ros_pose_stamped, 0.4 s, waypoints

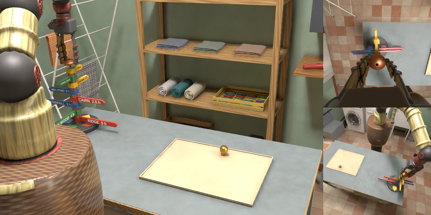R 807 193 1157, 0 -1 -100, -25 -97 1, 53. Base. Camera -776 -513 1619, 90 17 -39, 17 -99 -4
pose: {position: {x: 0.8072, y: 0.1933, z: 1.1566}, orientation: {x: 0.992, y: -0.128, z: 0.000, w: 0.003}}
gripper: {position: 0.0532}
base: {forward: 0.0000, left: 0.0000, turn_left: 0.000}

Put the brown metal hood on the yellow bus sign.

pose: {position: {x: 0.8072, y: 0.1933, z: 1.1526}, orientation: {x: 0.992, y: -0.128, z: -0.002, w: 0.004}}
gripper: {position: 0.0496}
base: {forward: -0.0003, left: -0.0007, turn_left: 0.000}
